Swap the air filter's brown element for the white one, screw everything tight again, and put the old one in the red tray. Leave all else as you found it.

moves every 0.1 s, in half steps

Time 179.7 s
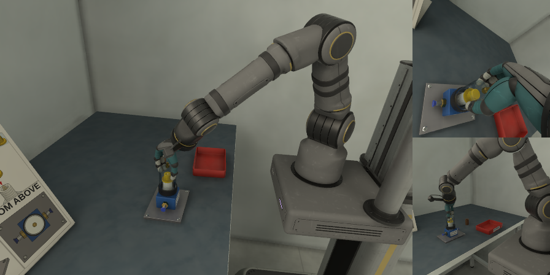C528 R481605394500600499439501579038t514514605i519564605m503564605e566518398

R500498504503644499500
R501498503503644499500
R501498503503642499500
R502498501501632498500t501516497i499491498m500496499
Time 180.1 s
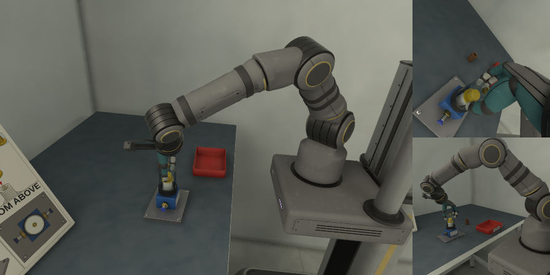C528 R481605394499600499512501599038t513513605i519564605m503564605e554530389

R502498501501612498500t500501500i500499500m500499500
R502498501501582498500t500499500i500501500m500501500
R502498501501550498500t501499500i500502500m500502500
Rt501499500i500502500m500502500
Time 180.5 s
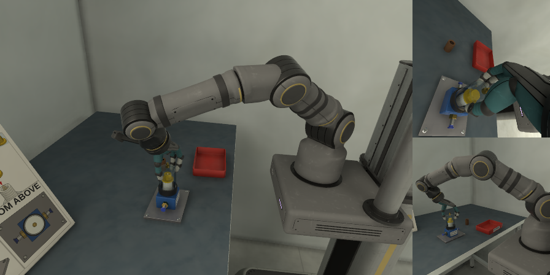C528 R481605394499600500553500585043t513511605i519566605m503566605e545540388

Rt501498500i500503500m500503500
Rt500493500i500508500m500507500
Rt500495500i499506500m500506500
Rt499497500m500504500
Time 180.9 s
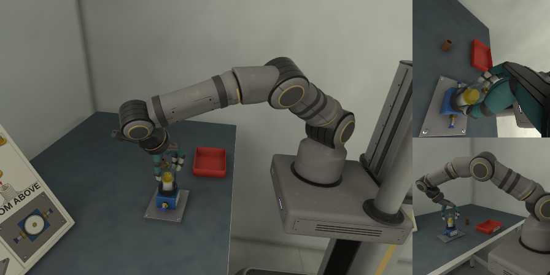C528 R482605394500600500555500583054t513506605i518572605m503572605e544541388

R499500502500492500500i499500500
R499500502500478500500
R499500502500452500500
R499498502500416500500
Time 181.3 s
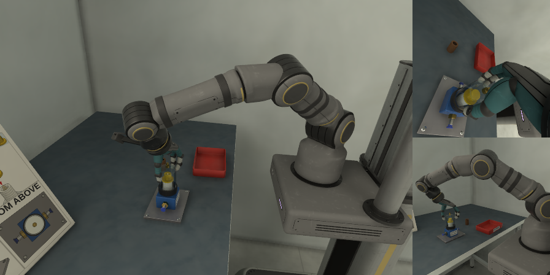C528 R481605394500600500542500591054t513506605i518572605m503572605e546539388

R499498502500386500500
R499498502501368498500
R500498500501360498500
R501498498501356498500
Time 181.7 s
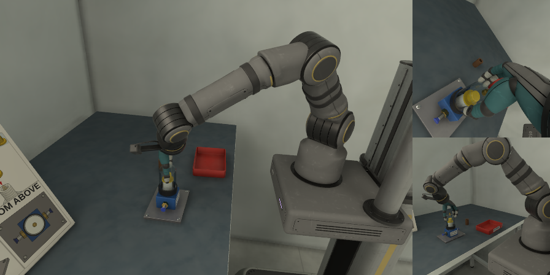C528 R481605395500600500476500597054t513506605i518572605m503572605e557527389

R501500498500356500500
R503500499500356500500
R504500498499360502500
R504500498499366502500
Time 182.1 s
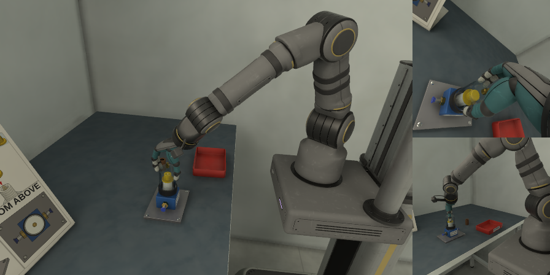C528 R481605394501600500415501553054t513506605i518572605m503572605e567517400

R504500498497376501500
R502498501499392502500
R498496503499410502500
R495496504499422502500
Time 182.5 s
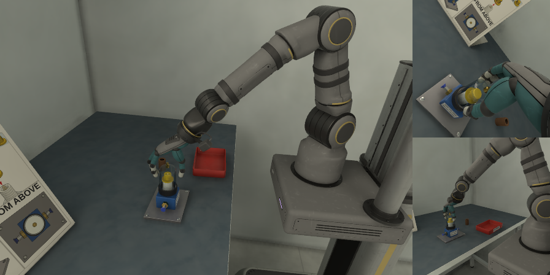C528 R482606394501600500400501497054t513506605i518572605m503572605e570514410

R495496504499426502500
R495498504499424502500
R496496502497420501500
R496494500495416502500
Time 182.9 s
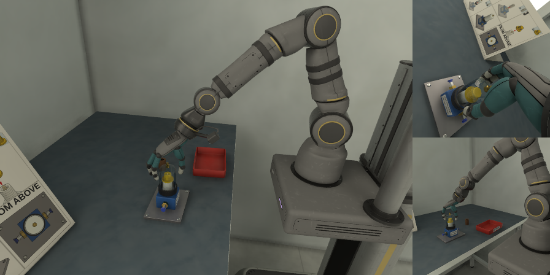C528 R482606394501600502410502457054t513506605i518572605m503572605e567515421

R497492498495402502500e460532592
R497492498493384501500
R498492499496370500500
R497494501494362499500
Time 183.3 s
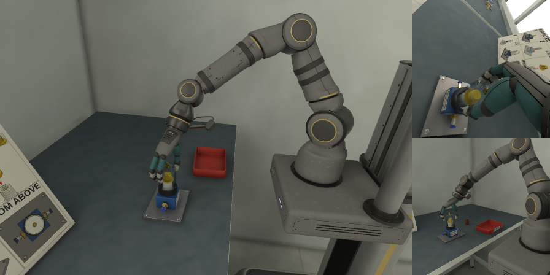C528 R482605394500600502451502413054t513506605i518572605m503572605e560520434

R498496503496358500500
R499498506497358498500
R501500507498358499500
R502502505499358497500i500499500m501499500
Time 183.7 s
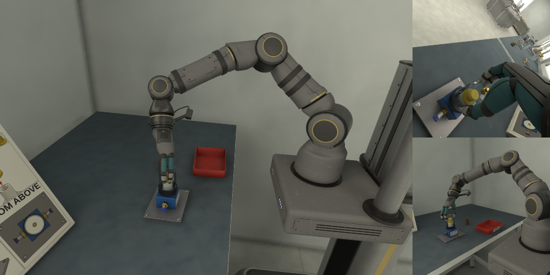C528 R481605394499600500525500403054t513506605i518572605m503572605e546534441

R502502505499372497500t500506500i500494500m501493500
R501502503499394497500t500511500i500488500m500488500
R501502503501428498500t500511500
Rt500505500i500498500m500495500
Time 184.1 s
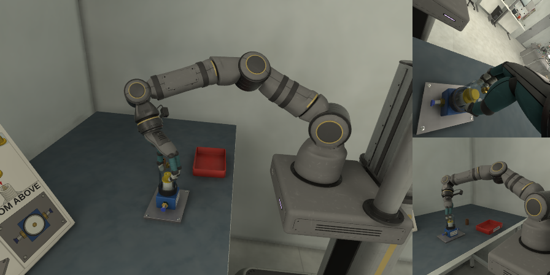C528 R482605394499600499572500431040t513512605i518565606m503564606e535546434

R501500503t500505499i500496499m500499499
R501500503501496498500t500516497i500490498m501496498
R501500503501510498500t501525494i500483496m501492497
R501500503500528500500t501525494i500483496
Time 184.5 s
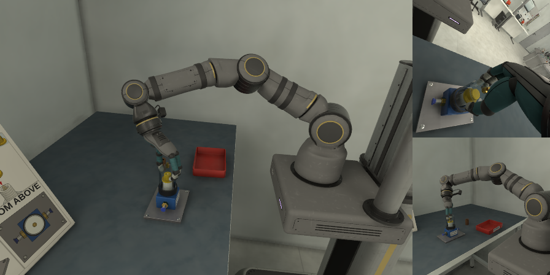C528 R482605394500600500573500432038t513513604i518565605m503564605e534547432

R502498501500560500500t502526493i499481496m500490498
R500498500500594500500
R500498500500620500500
R500498500500636500500
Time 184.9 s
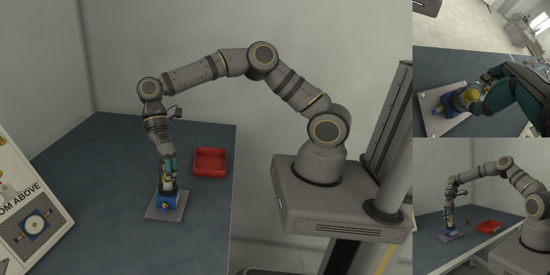C528 R482605394500600500533501406038t512513604i518564605m503563605e540540439

R499498502498642499500
R499498502498642499500
R499500502500642500500
R498500503500642500500
